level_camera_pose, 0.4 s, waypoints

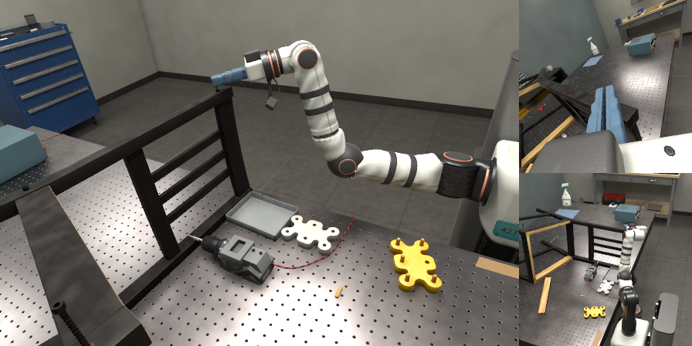R -128 272 802, -98 16 -8, -6 11 99, 3. Camera 627, -5 56 82, 100 10 0
R468568450402516492494511599003

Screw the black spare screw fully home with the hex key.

R468569450407520532533505594000
